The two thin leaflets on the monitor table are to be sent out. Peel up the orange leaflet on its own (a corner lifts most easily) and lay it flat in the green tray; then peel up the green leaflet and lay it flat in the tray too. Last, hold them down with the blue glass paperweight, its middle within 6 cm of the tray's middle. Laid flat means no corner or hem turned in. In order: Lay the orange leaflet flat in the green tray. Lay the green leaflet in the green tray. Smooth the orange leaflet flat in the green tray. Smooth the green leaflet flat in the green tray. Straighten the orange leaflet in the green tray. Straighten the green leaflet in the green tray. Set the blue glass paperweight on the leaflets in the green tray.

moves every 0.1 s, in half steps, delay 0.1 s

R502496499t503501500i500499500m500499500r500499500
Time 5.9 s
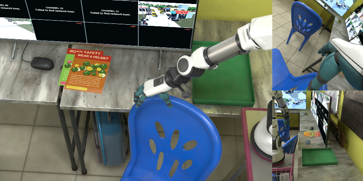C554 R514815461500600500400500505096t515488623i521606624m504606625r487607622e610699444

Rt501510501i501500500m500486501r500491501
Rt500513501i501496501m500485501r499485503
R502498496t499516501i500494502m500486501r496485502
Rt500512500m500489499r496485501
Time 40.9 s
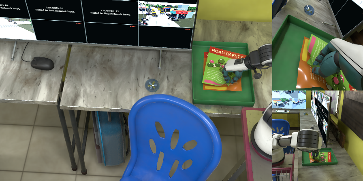C554 R600868530500600500408500540002t516538624i521556626m504553625r491533567e703763500

R501498497500494500500
R500498496500494500500
R500498496500494500500
R501498497500494500500
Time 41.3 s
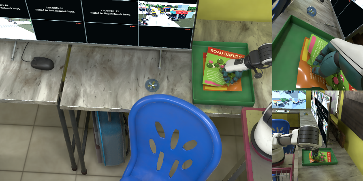C554 R600868529500600500407500536002t516538624i521556626m504553625r491533567e701759501

R501498497500494500500
R500498496500494500500
R501498497500494500500
R501496497500494500500
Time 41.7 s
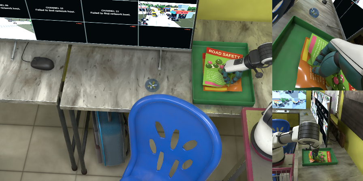C554 R600868529500600500405500531002t516538624i521556626m504553625r491533567e697755502

hold
hold
hold
hold
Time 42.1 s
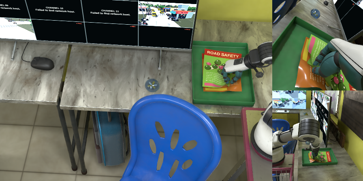C554 R600868529500600500404500529002t516538624i521556626m504553625r491533567e695752502

hold
hold
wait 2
Rt500498500i500502500m501497499
Rt501485500i500506500m500507500
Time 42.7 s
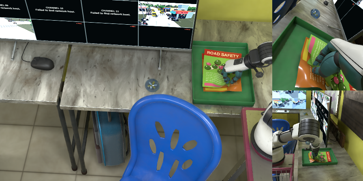C554 R600868529500600500404500529002t516538624i521556626m504553625r491533567e695752502

Rt502481501i500506500m500507500
Rt501479500i500506500
Rt499483500i500506500m500507500
Ri500507500m500507500
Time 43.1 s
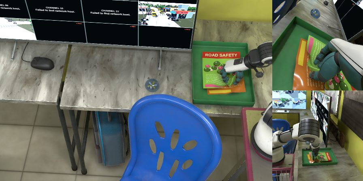C554 R600868529500600500404500529026t518520625i521562626m504559625r491533567e695752502

Ri500508500m500508500
Ri500509500m500509500
Ri500510500m500510500
Ri500510500m500510501
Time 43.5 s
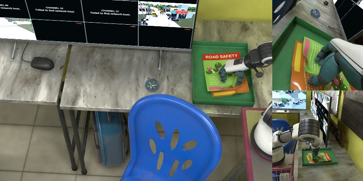C554 R600868529500600500404500529046t516509625i521572626m504569625r491533567e695752502

Ri500509500m500511501
Rm500509501
Rm500505500
hold
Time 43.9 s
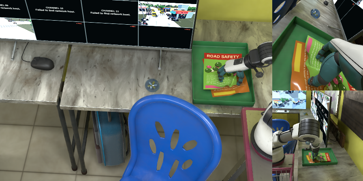C554 R600868529500600500404500529059t516509625i521583626m504582626r491533567e695752502

hold
R501484497501502502500
R501466497500506500500
R499444498500512500500
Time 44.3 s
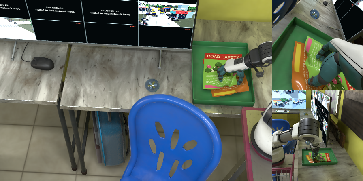C554 R600866529500600500405500531060t516509625i521584626m504584626r491533567e695752502

R496430498500516500500e472426456
R492424498498516501500e460418451
R486428499498514501500e446416455
R486444499500512500500e448430463
